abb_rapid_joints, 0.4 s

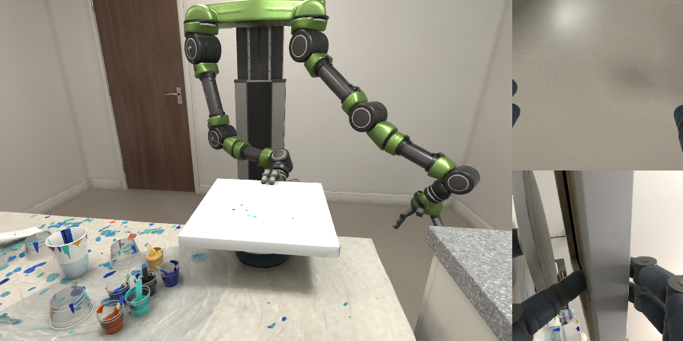R joints -54 10 79 117 62 -103, 579 115 874, 96 -10 27, -27 3 96, 19, tips 0 -16 143, 12 19 148, -12 20 148. L joints 49 43 27 0 -111 0, 423 615 665, -1 -2 -100, -66 -75 2, 126, tips 0 75 145, 12 -74 147, -12 -74 147. Torso joints 544. Camera 1278 190 1182, -93 -14 -34, -15 99 -1
T_ROB_R: MoveAbsJ [-53.6,10.1,79.4,117.2,62.3,-102.8], vmax, fine, tool0;
T_ROB_R: g_MoveTo 18.6;
T_ROB_R: Set_thumb [0.0,-16.3,143.1];
T_ROB_R: Set_index [11.5,19.2,147.5];
T_ROB_R: Set_middle [-11.5,19.5,147.5];
T_ROB_L: MoveAbsJ [49.1,43.4,27.0,-0.1,-111.5,-0.4], vmax, fine, tool0;
T_ROB_L: g_MoveTo 126.1;
T_ROB_L: Set_thumb [0.0,75.2,145.4];
T_ROB_L: Set_index [11.5,-74.1,146.5];
T_ROB_L: Set_middle [-11.5,-74.1,146.5];
Set_torso [543.7];

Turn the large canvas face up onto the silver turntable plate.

T_ROB_R: MoveAbsJ [-53.2,10.2,74.2,114.9,58.8,-97.7], vmax, fine, tool0;
T_ROB_R: g_MoveTo 3.7;
T_ROB_R: Set_thumb [0.0,2.9,136.9];
T_ROB_R: Set_index [11.5,-7.2,134.7];
T_ROB_R: Set_middle [-11.5,-7.1,134.6];
T_ROB_L: MoveAbsJ [49.1,43.3,27.2,-0.1,-111.5,-0.4], vmax, fine, tool0;
